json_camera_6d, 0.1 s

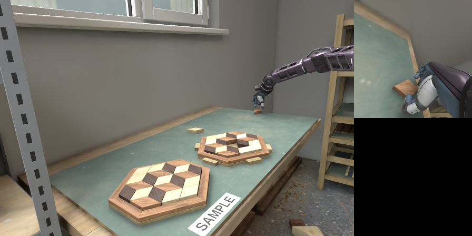R 456 -54 1319, 6 96 26, -20 -25 95, 27, tips 14 12 91, 13 66 92, 5 37 62, -8 34 55, -18 32 50. Base. Camera 359, -5 -96 -26
{"arm": {"position": [0.456, -0.054, 1.319], "rotation": [-0.978, 0.106, -0.178, -0.199, -0.248, 0.948], "gripper": 0.027, "thumb": [0.014, 0.012, 0.091], "index": [0.013, 0.066, 0.092], "middle": [0.005, 0.037, 0.062], "ring": [-0.008, 0.034, 0.055], "little": [-0.018, 0.032, 0.050]}, "base": [0.000, 0.000, 0.000]}

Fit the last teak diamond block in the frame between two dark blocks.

{"arm": {"position": [0.457, -0.041, 1.323], "rotation": [-0.978, 0.105, -0.178, -0.199, -0.248, 0.948], "gripper": 0.027, "thumb": [0.014, 0.012, 0.091], "index": [0.013, 0.066, 0.092], "middle": [0.005, 0.037, 0.062], "ring": [-0.008, 0.035, 0.055], "little": [-0.018, 0.033, 0.049]}, "base": [0.000, 0.000, 0.000]}
